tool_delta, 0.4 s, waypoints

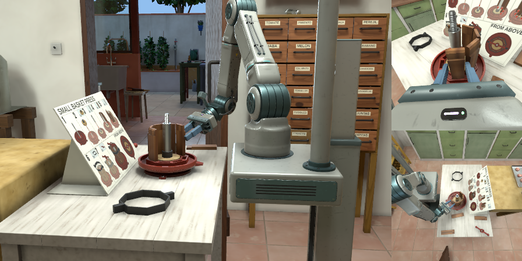R -45 339 1498, -71 44 -56, -62 -1 78, 41. Base. Camera 456, 0 21 98, 100 0 0

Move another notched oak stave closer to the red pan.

R503548465488497506508 B500500500
